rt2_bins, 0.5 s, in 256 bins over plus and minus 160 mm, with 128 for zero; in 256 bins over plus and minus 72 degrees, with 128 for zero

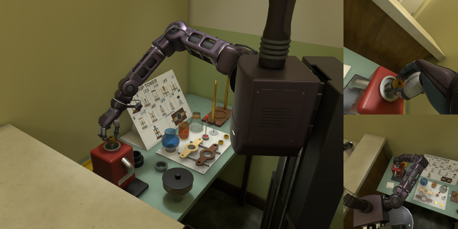R 530 -213 250, 0 0 -100, 74 68 0, 18, tips 13 24 104, 20 55 105, 5 54 105, -8 34 49, -18 34 44. Base. Camera 245 653 860, 6 -86 -50, -100 -6 0

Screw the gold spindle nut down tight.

0 128 128 128 128 129 100 245 128 128 128 128 128 128 128 128 128 128 129 127 128 129 127 128 128 128
